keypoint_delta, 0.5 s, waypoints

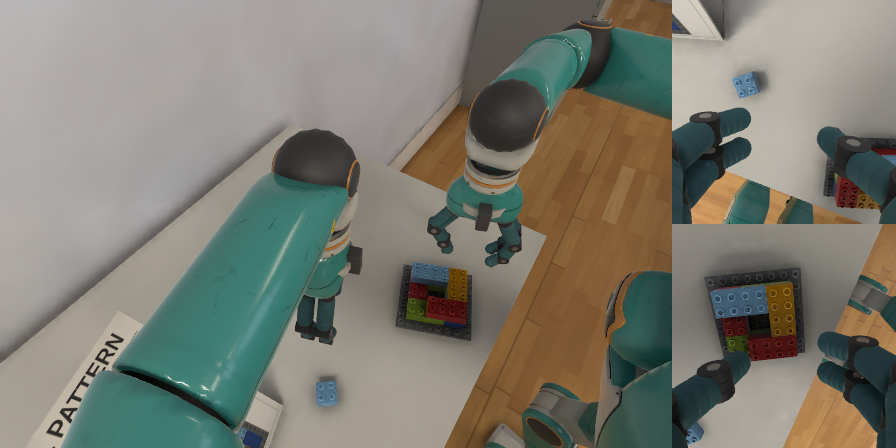R 175 480 320, 6 100 -2, 96 -6 -26, 45, tips 0 -32 145, 12 31 147, -12 31 147. L -34 461 222, -2 100 -5, 27 6 96, 45, tips 0 32 145, 12 -30 146, -12 -30 147. Base. Camera 640, -4 79 62, 100 5 0

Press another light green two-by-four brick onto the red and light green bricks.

R499500499501499501501499501t500500500i500499500m500500500 L500500499500500505498499497t500500500i500500500m500500500 B524563395
